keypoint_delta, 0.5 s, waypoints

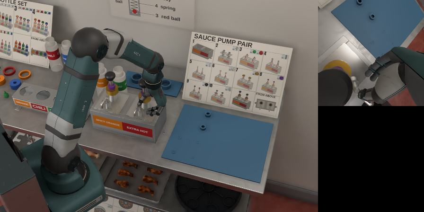R -88 1184 1163, -60 78 14, 74 62 -27, 29, tips 13 21 125, 21 65 125, 4 65 125. Base. Camera 1350, -2 71 70, 100 3 0

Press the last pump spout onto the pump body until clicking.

R495488499495496503507506498t508506498i500519500m500517500 B500500500
